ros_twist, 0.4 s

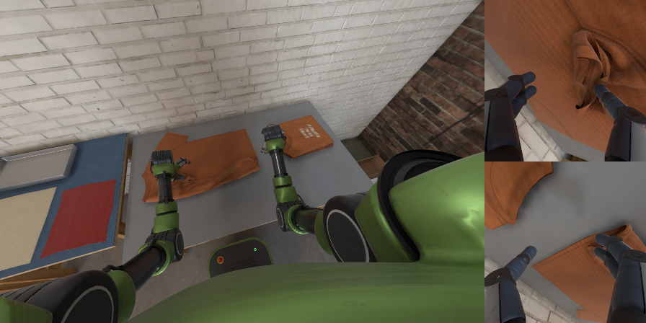R 633 -305 107, 21 1 -98, -85 50 -17, 90, tips 0 -54 145, 12 53 147, -12 53 147. L 613 195 54, 46 -29 -84, -54 66 -52, 89, tips 0 54 146, 12 -52 147, -12 -52 147. Base. Head -15 58. Camera 101 -18 855, 51 -14 -85, -26 -97 0

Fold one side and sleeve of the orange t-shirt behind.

right_twist: {linear: {x: 0.000, y: 0.000, z: 0.000}, angular: {x: 0.00, y: 0.00, z: 0.00}}
right_gripper: {position: 0.090}
right_thumb: {thumb_x: 0.000, thumb_y: 0.000, thumb_z: 0.000}
right_index: {index_x: 0.000, index_y: 0.000, index_z: 0.000}
right_middle: {middle_x: 0.000, middle_y: 0.000, middle_z: 0.000}
left_twist: {linear: {x: 0.037, y: -0.034, z: -0.001}, angular: {x: 0.00, y: 0.00, z: 0.00}}
left_gripper: {position: 0.090}
left_thumb: {thumb_x: 0.000, thumb_y: 0.000, thumb_z: 0.000}
left_index: {index_x: 0.000, index_y: 0.000, index_z: 0.000}
left_middle: {middle_x: 0.000, middle_y: 0.000, middle_z: 0.000}
cmd_vel: {linear: {x: 0.000, y: 0.000}, angular: {z: 0.000}}
head: {pan: 0.00, tilt: 0.00}
